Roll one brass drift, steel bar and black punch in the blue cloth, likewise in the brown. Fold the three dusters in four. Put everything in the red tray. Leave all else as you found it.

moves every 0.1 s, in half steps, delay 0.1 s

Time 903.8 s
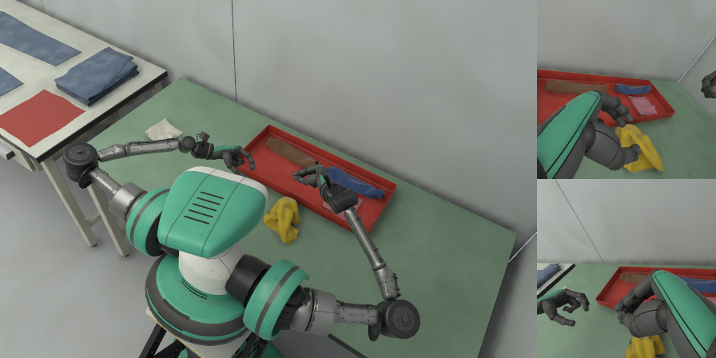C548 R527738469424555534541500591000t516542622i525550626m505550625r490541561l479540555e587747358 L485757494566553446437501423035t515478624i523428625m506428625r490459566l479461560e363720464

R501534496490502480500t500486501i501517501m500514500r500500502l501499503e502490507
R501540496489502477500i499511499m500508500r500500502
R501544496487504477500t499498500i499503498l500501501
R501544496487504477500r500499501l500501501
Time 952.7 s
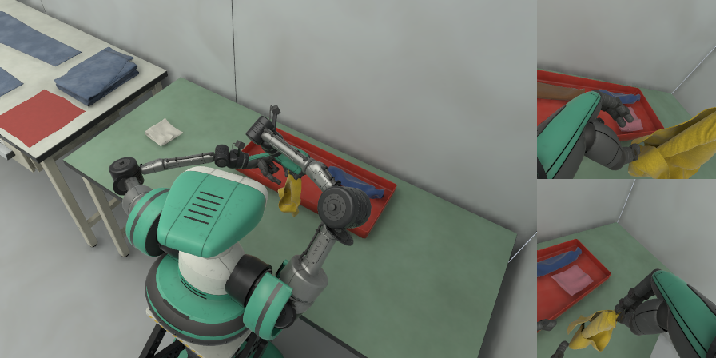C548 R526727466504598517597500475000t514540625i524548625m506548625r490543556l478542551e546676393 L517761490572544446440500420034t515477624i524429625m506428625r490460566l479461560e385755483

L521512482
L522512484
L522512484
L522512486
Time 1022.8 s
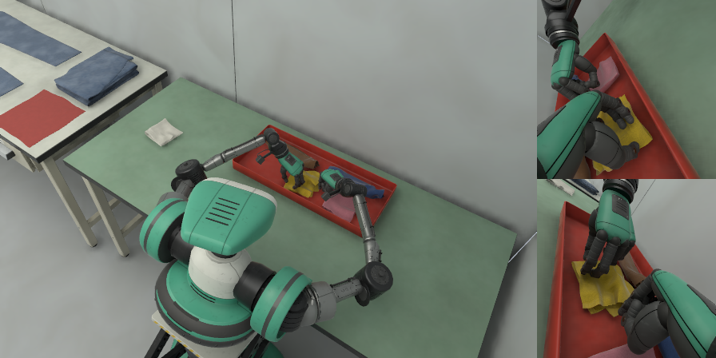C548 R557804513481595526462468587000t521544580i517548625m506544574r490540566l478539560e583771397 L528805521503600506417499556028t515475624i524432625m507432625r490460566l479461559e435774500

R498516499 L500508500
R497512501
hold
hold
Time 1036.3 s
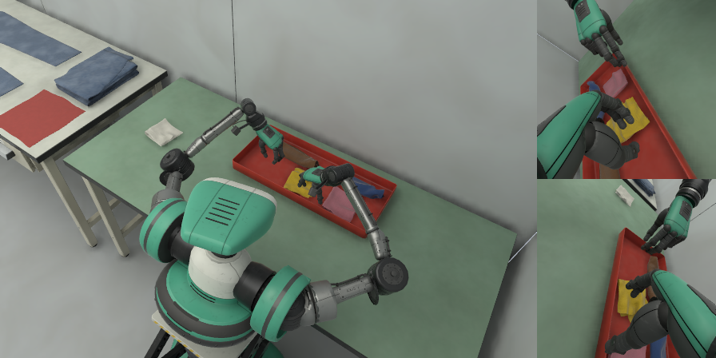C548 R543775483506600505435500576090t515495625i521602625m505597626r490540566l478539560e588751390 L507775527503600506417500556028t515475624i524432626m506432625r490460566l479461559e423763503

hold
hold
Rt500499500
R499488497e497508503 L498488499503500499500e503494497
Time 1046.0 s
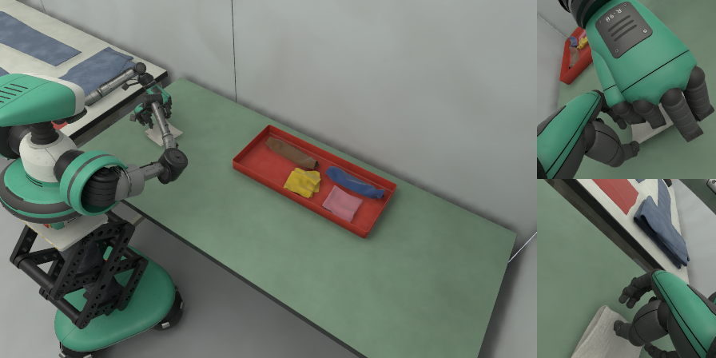C548 R370800597508599511421500561026t515526625i524567625m506567625r490540566l479539559e418761502 L383800614501600502421500561026t515473625i524432626m507432626r491460566l478461560e306761575

R500520500 L498520499
R500520500 L500520500
R500520500 L500520500
R498520499 L501520498
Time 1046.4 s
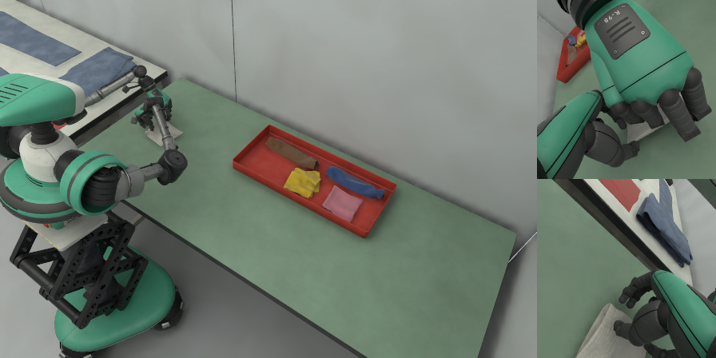C548 R370804597508599511421500561026t515526625i524567625m506567625r490540566l479539559e417763501 L383804614501600501421500561026t515473625i524432626m507432626r491460566l478461560e306762574

R500520500 L498520499
R500518500 L498518499
R500516500 L498516499
R500512500 L498512499
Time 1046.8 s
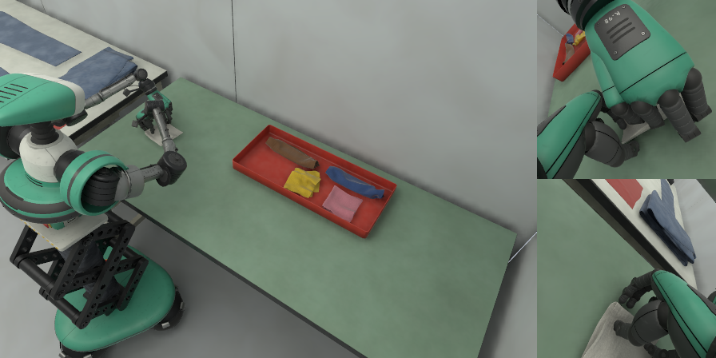C548 R370808597508599511421500561026t515526625i524567625m506567625r490540566l479539559e417764501 L383808614501600501421500561026t515473625i523433626m506432626r491460566l478461560e306763574

L498512499
Rt501500500
Li501499500
hold
Rt501503500i500499500m500498500 Lt500496500i501502500m500502500
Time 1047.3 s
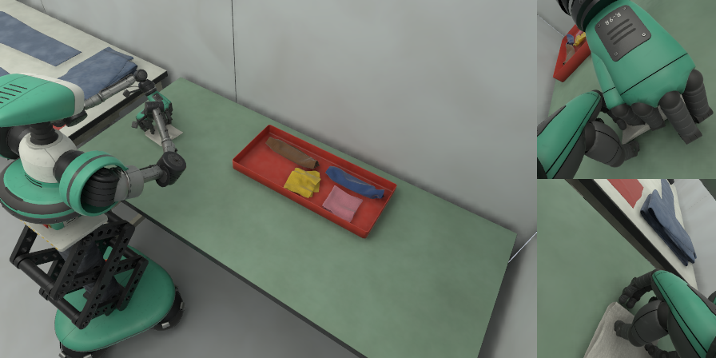C548 R370809597509599511421500561026t514526624i524567625m506567625r490540566l479539559e416765501 L383808614502600501421501561025t515473625i523434625m506434625r491460566l478461560e306763573

R503508499t501505500i500496500m500496500 L500510500t500494500i500503501m500504501
R505508497m500496500 L503510499i500503501
R505510497t501504500i500496500m500496500 L503510499t500495499i500504500m500504500
R507508498t501504500i500496500m500496500 L503512499t500494500i500505500m500505500
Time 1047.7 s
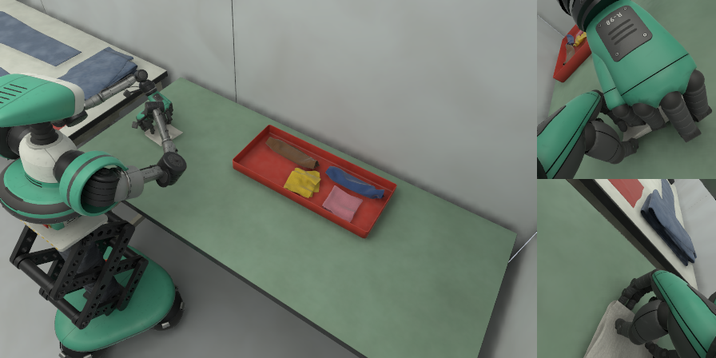C548 R370809596509599511421500561018t514530624i524564625m506564625r490540566l479539559e417765501 L384808613502600501421501561016t515469625i524438625m506438625r491460566l478461560e307763573

R508508496t501504500i500496500m500496500 L503512499i500505500m500505500
Rt501504500i500496500m500495500 L503510499t500494500i500504500m500505500
R505508497t501503500i500496500m500495500 L503512499t501498499i500505500m500506500
R508510496t501504500i500495500m500495500 L503512497i500506500m500506500
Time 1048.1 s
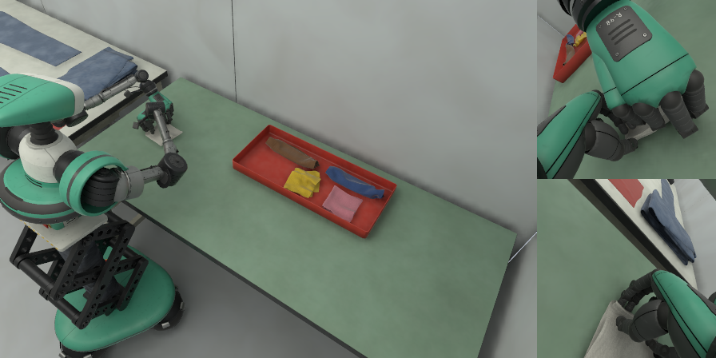C548 R371808596509599511421500561011t514534624i524560625m506559626r490540566l479539559e418765500 L385808612502600501421501561010t514467626i524442626m507443626r491460566l478461560e307763573

R508510494t501505500i500495500m500494500 L503512497i500506500m500506500
R508510494t501505500i500494500m500494500 L503512497i500501499m500506499
Rt501502500i499493500m500498499 Lm500506499
Ri499493499 L500512500499500502500t501489497i499505498m499503498l500500499
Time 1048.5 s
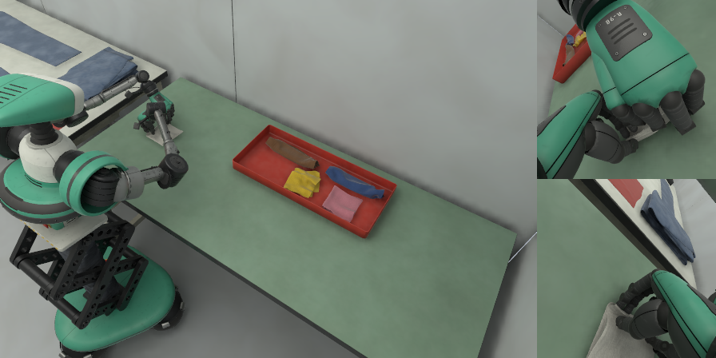C548 R372808595508599512421500561007t514534625i524556626m507556627r490540566l479539559e418765499 L386808612502600502421501561006t514469625i524447625m507450625r491460566l478461560e307764573

Rt502511497i499494498m499493497 Lt503475491i497512496m498508494r499500498l500500497
Rt504526491i497489495m499486494r500500498l500500498 Lt505462482i495518492m498514490r500500497l501500497
Rt506538482i495483492m498481490r500500497l501500497 Lt505462481i495517492m499516490r500500497
Rt507540478i495481490m498481488r500500497 L499508502r500500497l501499498
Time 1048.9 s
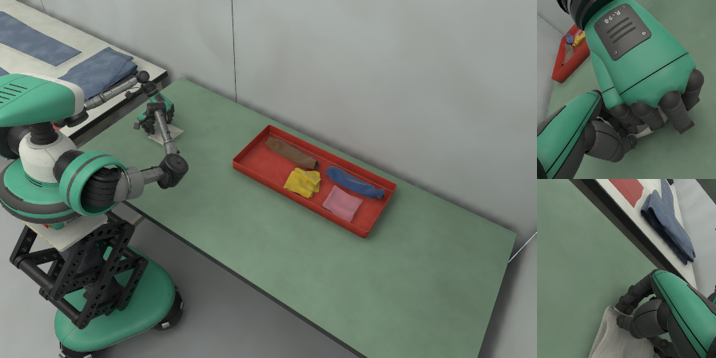C548 R372808595508599511421500561001t514536625i524552626m507553625r490540565l478539558e419765499 L385809612502600501421501561000t516463624i524452624m505452623r490460563l479461557e308764573

Rm497481489r500500497l501501497 Lr500500497l501500498
Rr500500497 Lt504464481i494516493m498516491r500500497l500500498
Rt507539479r500500497l500500498 Lm498516490r500500497l500500498
Rr500500497l500500498 Lt504463480i494516492m498516490l500500498
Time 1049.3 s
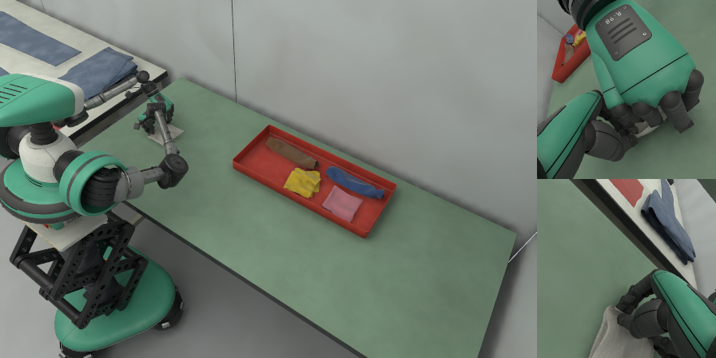C548 R372808595508599511421500561000t513538624i523552626m507553625r490540561l479540555e419765499 L385808612501600501421500561000t516463624i523453624m506453624r490460560l479460555e308764573

Rl500500498 Lt504461480i494517492m498516490r500499498l500499498
Rr500501497l500501498 Lr500499498l500499498
R503506499 L499506502i494517491m498517489
R503502499l500501499 L499502502t504460479m498517489r499499499l500499499
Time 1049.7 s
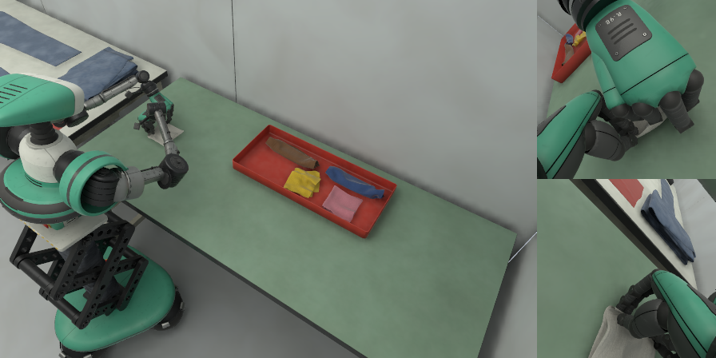C548 R372808595508599511421500561000t513538624i523552626m507553625r490541558l478540552e419765499 L385808612501600501421500561000t516463624i524454624m506454624r491459557l479459552e308764573

R503496499r500501499l500501499 L500496500l500499499
R503486499 L502486501r499499499
R503478499r500501499 L503478499r500498499
R503472497r499501499 L503474499
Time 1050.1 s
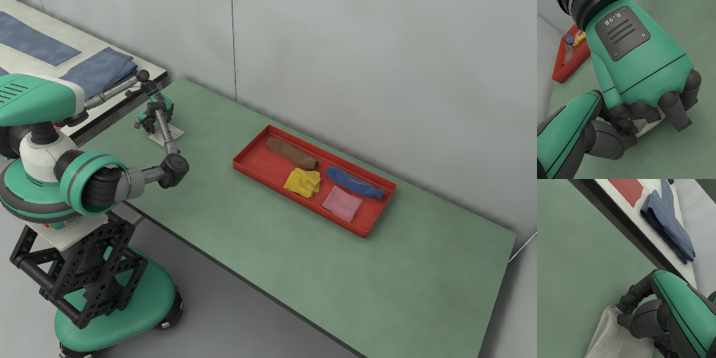C548 R373807595508599511421500561000t514538624i523552626m507553625r490542557l478542551e419765499 L386807612501600501421500561000t516463624i523452625m506455624r490458556l478458551e307764573

R501474496r499502499 L501476496
R503474497 L503476497
R503476497 L503476497
R506476496 L506476496
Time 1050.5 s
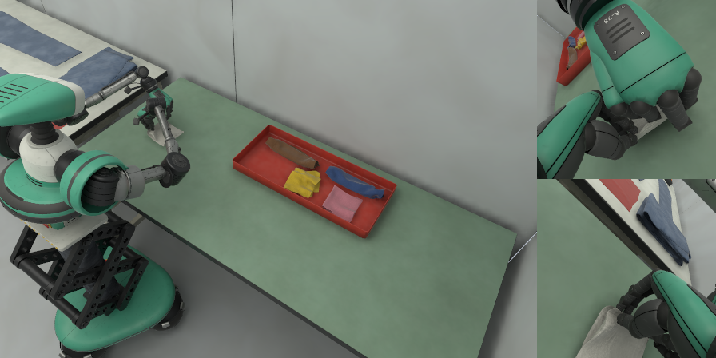C548 R373802594508599511421500561000t514538624i523552626m507553625r490543556l478542551e420763499 L386802611501600501421500561000t516462624i523452625m506455624r490457556l478458551e307762574

R506478494 L506476496
R506476494 L506476494
R506476494 L506476494e500488506
R506476494 L509476492
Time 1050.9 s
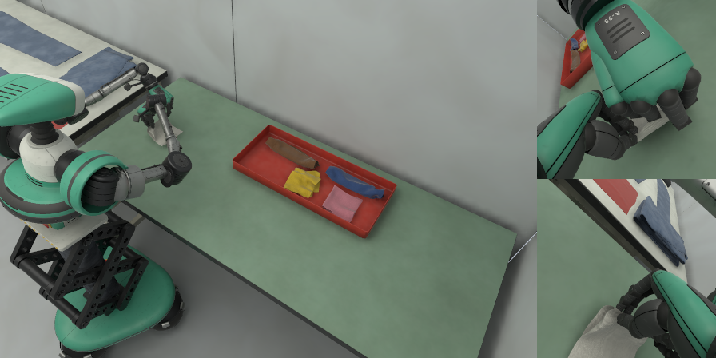C548 R374797593508599511421500561000t514538624i523552626m507553625r490543556l478542551e422762498 L387797610501600501421500561000t516462624i523452625m506455624r490457556l478458551e308761574

R508480494 L506480494
R506486496 L506486496
R503492497 L503492497
hold
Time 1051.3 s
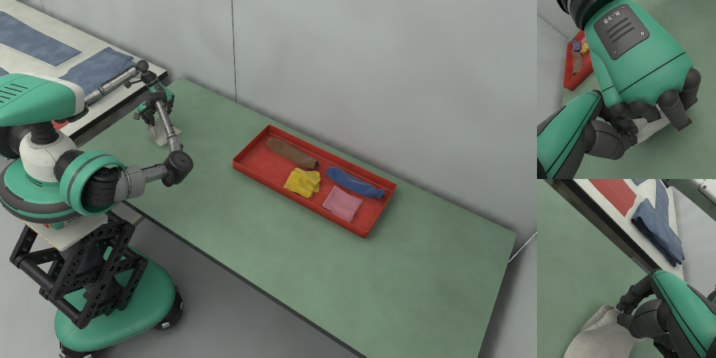C548 R376793592508599511421500561000t514538624i523552626m507553625r490543556l478542551e423760498 L389793609501600501421500561000t516462624i523452625m506455624r490457556l478458551e308759575

hold
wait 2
R503496497 L503496499
R506490494 L506490496
R511484491 L510482491
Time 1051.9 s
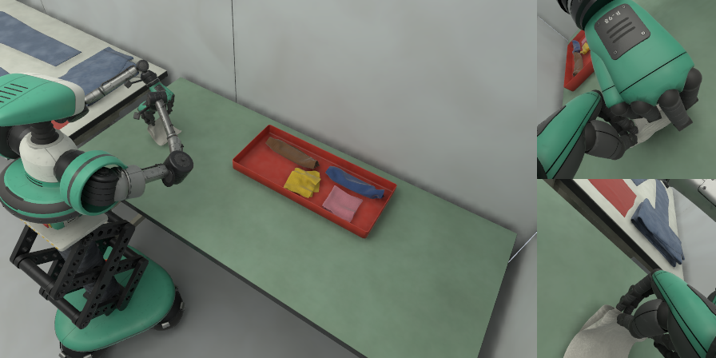C548 R376793592508599511421500561000t514538624i523552626m507553625r490543556l478542551e424760498 L389793609501600501421500561000t516462624i523452625m506455624r490457556l478458551e308759575

R512478489 L513478487
R515474488 L516474489
R517470487 L517470487
R517468487 L517468487
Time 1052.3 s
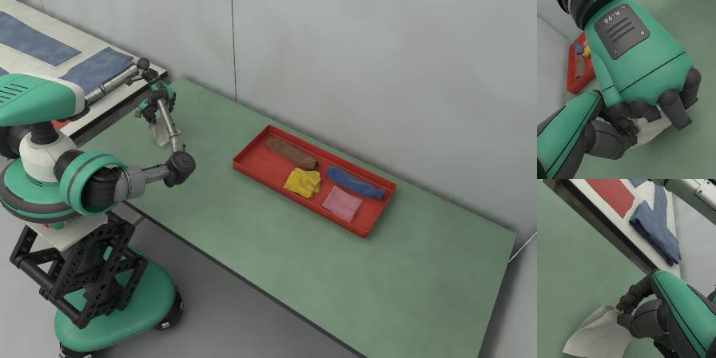C548 R379788590508599511421500561000t514538624i523552626m507553625r490543556l478542551e426759496 L392788607501600501421500561000t516462624i523452625m506455624r490457556l478458551e310758575

R513468487e517484493 L515468488
R512468489 L512468489
R510468491 L510466491
R509464492 L510466491
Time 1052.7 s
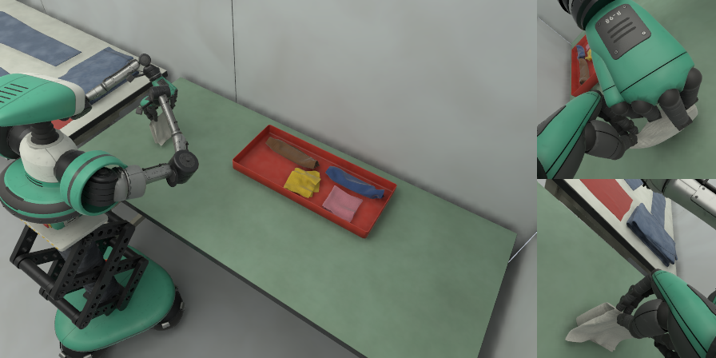C548 R382782587508599511421500561000t514538624i523552626m507553625r490543556l478542551e429756495 L395782604501600501421500561000t516462624i523452625m506455624r490457556l478458551e312756575

R510466491 L509466492
R509464492 L509464492
R509464492 L508464494
R506464494 L506464494
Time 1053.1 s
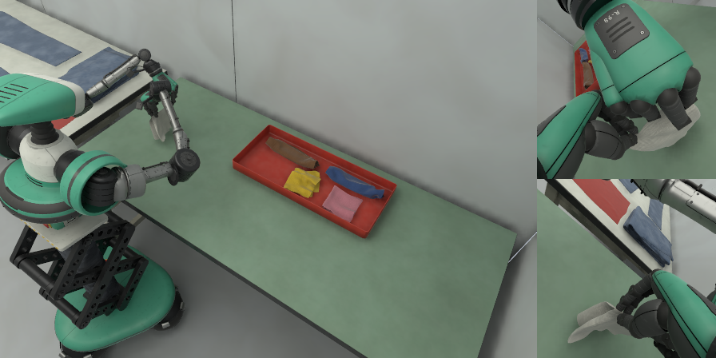C548 R384775586508599511421500561000t514538624i523552626m507553625r490543556l478542551e431754495 L397775603501600501421500561000t516462624i523452625m506455624r490457556l478458551e314753576

R506464494 L506464494
R506462494 L506464494
R506462496 L506462496
R504466495 L504466495
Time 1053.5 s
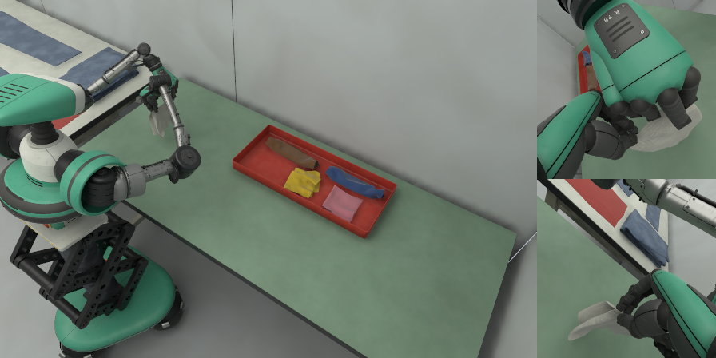C548 R385767585508599511421500561000t514538624i523552626m507553625r490543556l478542551e432751495 L398767602501600501421500561000t516462624i523452625m506455624r490457556l478458551e316749576

R501470496 L503470497
R501476498 L501478498
R500482500 L500482500
hold
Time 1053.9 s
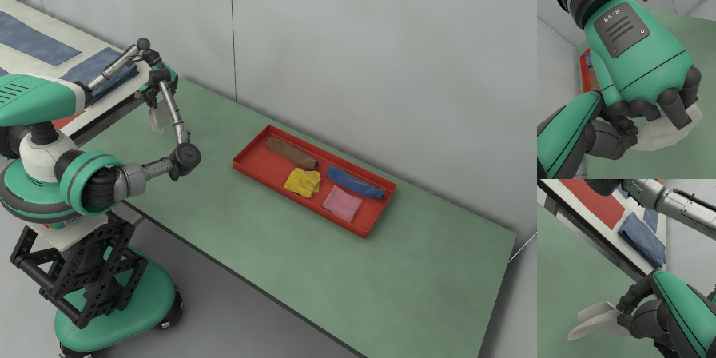C548 R386762584508599511421500561000t514538624i523552626m507553625r490543556l478542551e432748496 L399762601501600501421500561000t516462624i523452625m506455624r490457556l478458551e318746576

hold
hold
hold
hold
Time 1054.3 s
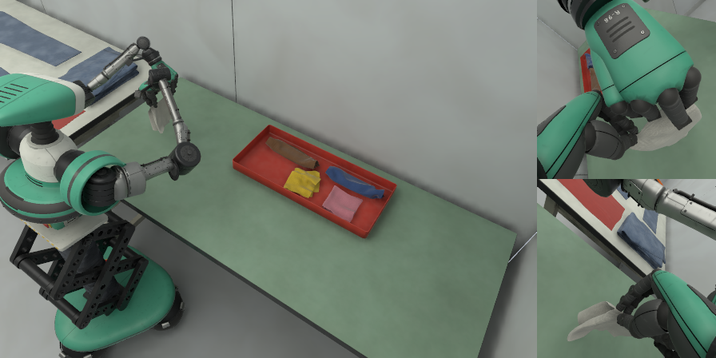C548 R386761584508599511421500561000t514538624i523552626m507553625r490543556l478542551e432747496 L399761601501600501421500561000t516462624i523452625m506455624r490457556l478458551e318745576

hold
hold
hold
hold
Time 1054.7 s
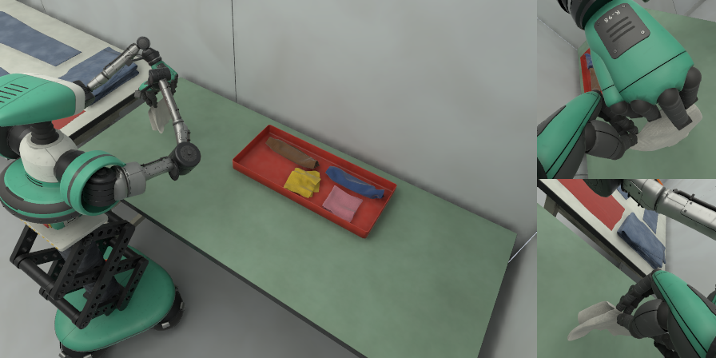C548 R386761584508599511421500561000t514538624i523552626m507553625r490543556l478542551e432747496 L399761601501600501421500561000t516462624i523452625m506455624r490457556l478458551e318745576

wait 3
B500497500
B500491500
B501482500
B501473500
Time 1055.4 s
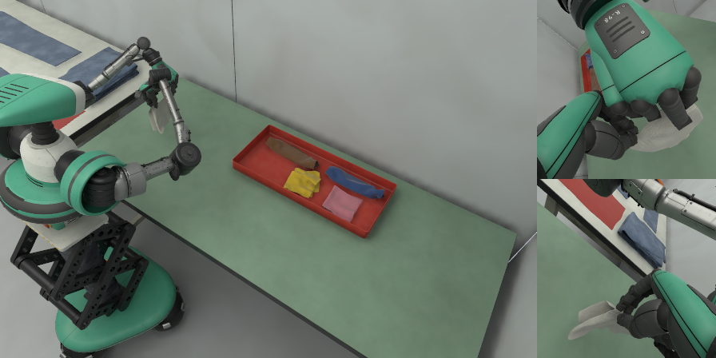C548 R387761584509599510421500561000t514538624i523552626m507553625r490543556l478542551e433747496 L400761601502600501421501561000t516462624i523452625m506455624r490457556l478458551e319745575

B501464500
B501457500
B501450500
B502445500
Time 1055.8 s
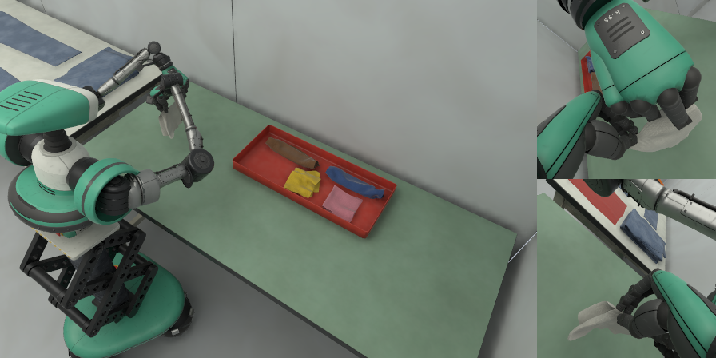C548 R400761575508599510421500561000t514538624i523552626m507553625r490543556l478542551e444747488 L413761592502600501421501561000t516462624i523452625m506455624r490457556l478458551e330745568

B502439501
B502435501
B502431500
B502429500
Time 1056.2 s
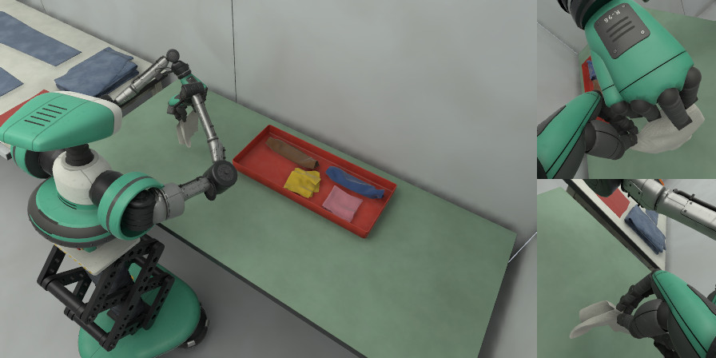C548 R421761562508599510421500561000t514538624i523552626m507553625r490543556l478542551e465747476 L434761579502600501421501561000t516462624i523452625m506455624r490457556l478458551e351745555

R501498498 L501498498 B502428500
B502429500
B502430500
B502432500
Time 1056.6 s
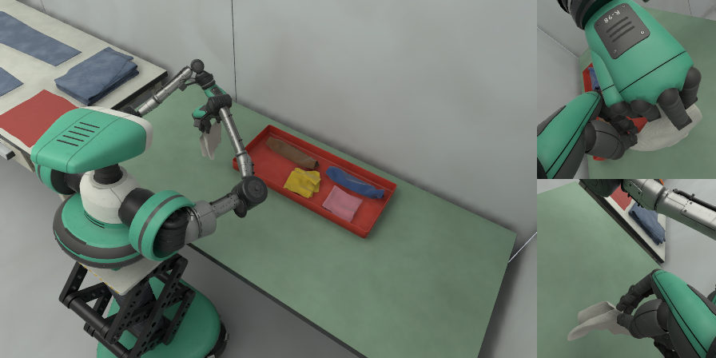C548 R446761546508599511421500561000t514538624i523552626m507553625r490543556l478542551e489747460 L459761563501600501421500561000t516462624i523452625m506455624r490457556l478458551e375745539

B502436500
B502440500
B501446501
B501452501
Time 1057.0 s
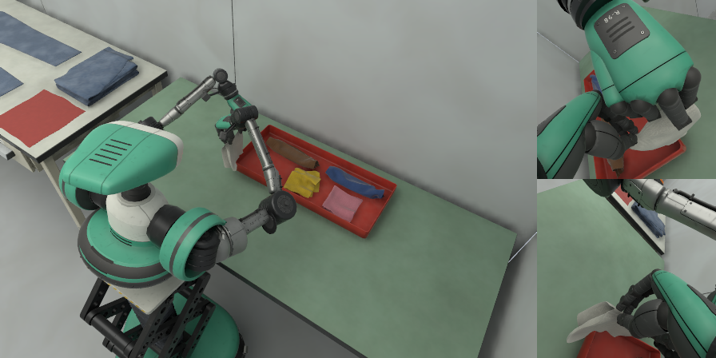C548 R468761532508599511421500561000t514538624i523552626m507553625r490543556l478542551e511747445 L481761549501600501421500561000t516462624i523452625m506455624r490457556l478458551e397745525

R496500501501500498500 B501459500
B501467500
R497500501 B501475500
B501484500
